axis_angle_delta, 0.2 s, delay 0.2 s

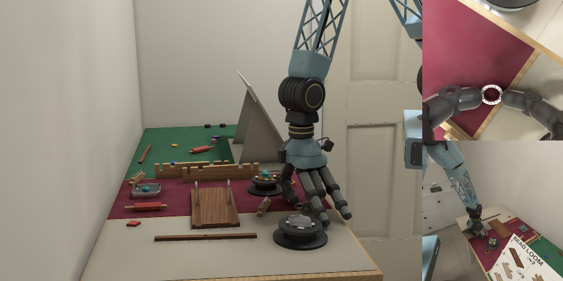R 410 315 5, 0 0 -100, -75 66 1, 22, tips 0 -25 159, 30 124 157, 0 21 161, -30 121 160. Base. Camera 225 1454 468, 33 -91 -25, -94 -33 -4

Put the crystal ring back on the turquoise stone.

position: 0.0 0.0 0.5; gripper: 0.7; thumb: 0.0 0.2 -0.2; index: 0.0 -0.9 0.7; middle: 0.0 -0.5 -0.2; ring: 0.0 -0.5 0.4
base: 0.0 0.0 0.0
